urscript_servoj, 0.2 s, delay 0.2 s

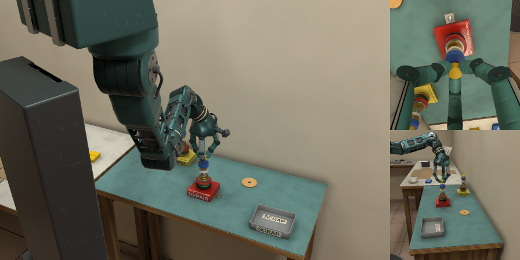R joints -35 23 82 -33 -82 -125, 496 221 161, 0 0 -100, -93 37 0, 13, tips 0 -14 151, 13 7 152, -12 7 152. Torso joints 825. Base. Camera -330 -638 949, 59 64 -50, 73 -68 -2
servoj([-0.6121, 0.4047, 1.4252, -0.5705, -1.4281, -2.1823])
rq_move(233)
set_thumb([0.000, -0.014, 0.151])
set_index([0.013, 0.007, 0.152])
set_middle([-0.012, 0.007, 0.152])
set_torso([0.825])
set_base([0.000, 0.000, 0.0000])

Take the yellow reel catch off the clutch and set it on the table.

servoj([-0.6415, 0.3960, 1.4924, -0.6119, -1.5519, -2.1103])
rq_move(197)
set_thumb([0.000, 0.016, 0.130])
set_index([-0.026, -0.015, 0.116])
set_middle([0.026, -0.014, 0.116])
